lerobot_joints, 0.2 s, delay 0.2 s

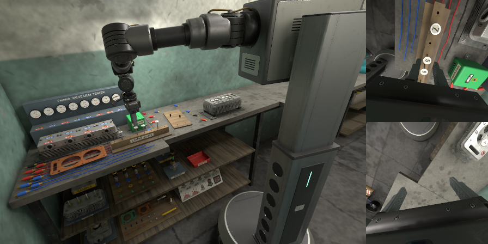R joints 123 35 -127 123 -62 14 -158, 450 -260 1103, 0 0 -100, 48 88 0, 110. L joints 93 92 -118 94 -64 -2 16, 293 659 924, 0 0 -100, 97 26 0, 31. Torso joints 839. Base. Camera -598 597 1341, 87 -19 -45, -24 -97 -6
{"right_j1.pos": 122.9, "right_j2.pos": 34.7, "right_j3.pos": -126.9, "right_j4.pos": 123.3, "right_j5.pos": -61.7, "right_j6.pos": 13.6, "right_j7.pos": -158.3, "right_grip.pos": 100, "left_j1.pos": 92.7, "left_j2.pos": 92.3, "left_j3.pos": -118.3, "left_j4.pos": 94.1, "left_j5.pos": -64.5, "left_j6.pos": -1.8, "left_j7.pos": 16.4, "left_grip.pos": 28, "t1.pos": 839.3, "forward.pos": 0.0, "left.pos": 0.0, "turn_left.pos": 0.0}

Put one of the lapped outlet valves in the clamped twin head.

{"right_j1.pos": 123.0, "right_j2.pos": 34.7, "right_j3.pos": -126.9, "right_j4.pos": 123.4, "right_j5.pos": -61.7, "right_j6.pos": 13.6, "right_j7.pos": -158.3, "right_grip.pos": 100, "left_j1.pos": 89.5, "left_j2.pos": 90.4, "left_j3.pos": -120.8, "left_j4.pos": 92.7, "left_j5.pos": -58.6, "left_j6.pos": -1.3, "left_j7.pos": 16.9, "left_grip.pos": 28, "t1.pos": 839.4, "forward.pos": 0.1, "left.pos": 0.0, "turn_left.pos": 0.0}
